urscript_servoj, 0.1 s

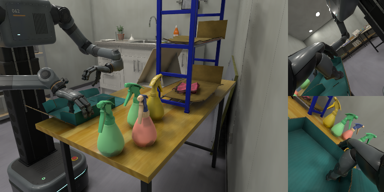R joints 4 22 -42 100 -17 -47 49, 540 -76 30, 24 6 -97, 95 17 24, 93, tips 17 -8 123, 29 101 125, 6 102 125, -18 102 121. L joints -10 43 -6 107 121 -87 -90, 332 169 97, -12 -67 -73, 12 72 -69, 58, tips 17 -9 124, 27 -84 125, 6 -84 124, -16 -84 121. Torso joints 680. Base. Camera 1250 -613 413, -53 78 -34, 83 56 -1
servoj([0.0614, 0.3852, -0.7330, 1.7479, -0.2884, -0.8245, 0.8482]) # right
rq_move(8) # right
set_thumb([0.017, -0.008, 0.123]) # right
set_index([0.029, 0.101, 0.125]) # right
set_middle([0.006, 0.102, 0.125]) # right
set_ring([-0.018, 0.102, 0.121]) # right
servoj([-0.1769, 0.7429, -0.1077, 1.8623, 2.1067, -1.5218, -1.5753]) # left
rq_move(101) # left
set_thumb([0.017, -0.009, 0.124]) # left
set_index([0.027, -0.084, 0.125]) # left
set_middle([0.006, -0.084, 0.124]) # left
set_ring([-0.016, -0.084, 0.121]) # left
set_torso([0.680])
set_base([0.000, 0.000, 0.0000])

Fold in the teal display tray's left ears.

servoj([0.0483, 0.3786, -0.7377, 1.7075, -0.3264, -0.7840, 0.8640]) # right
rq_move(48) # right
set_thumb([0.016, -0.003, 0.124]) # right
set_index([0.028, 0.093, 0.127]) # right
set_middle([0.006, 0.103, 0.125]) # right
servoj([-0.1660, 0.7364, -0.1536, 1.8020, 2.0938, -1.6010, -1.6458]) # left
rq_move(100) # left
set_torso([0.679])
set_base([0.000, 0.000, 0.0001])
